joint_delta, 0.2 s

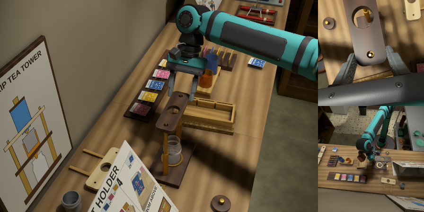R joints -23 3 90 24 95 70, 573 317 241, -29 31 -91, 72 69 0, 55. Base. Camera -120 723 918, 67 -32 -67, -43 -90 0

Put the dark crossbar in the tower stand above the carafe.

R500500510500492496490 B500500500
